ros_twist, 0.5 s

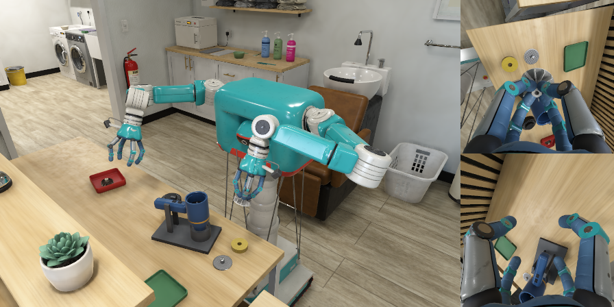R 575 -186 264, 45 7 -89, -88 21 -42, 77, tips 0 -45 123, 46 0 123, 0 46 123, -45 0 123. L 438 246 249, 37 -4 -93, 74 61 27, 8, tips 0 9 122, 10 0 123, 0 -12 122, -11 0 122. Base. Camera 1039 751 819, -64 -60 -48, -68 73 -1

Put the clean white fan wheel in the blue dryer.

right_twist: {linear: {x: 0.000, y: -0.001, z: -0.001}, angular: {x: 0.00, y: 0.00, z: 0.00}}
right_gripper: {position: 0.077}
right_thumb: {thumb_x: 0.000, thumb_y: 0.000, thumb_z: 0.000}
right_index: {index_x: 0.000, index_y: 0.000, index_z: 0.000}
right_middle: {middle_x: 0.000, middle_y: 0.000, middle_z: 0.000}
right_ring: {ring_x: 0.000, ring_y: 0.000, ring_z: 0.000}
left_twist: {linear: {x: -0.001, y: 0.000, z: 0.000}, angular: {x: 0.00, y: 0.00, z: 0.00}}
left_gripper: {position: 0.000}
left_thumb: {thumb_x: -0.002, thumb_y: 0.000, thumb_z: 0.002}
left_index: {index_x: 0.000, index_y: 0.000, index_z: 0.000}
left_middle: {middle_x: 0.000, middle_y: 0.000, middle_z: 0.000}
left_ring: {ring_x: 0.000, ring_y: 0.000, ring_z: 0.000}
cmd_vel: {linear: {x: -0.002, y: -0.002}, angular: {z: 0.028}}
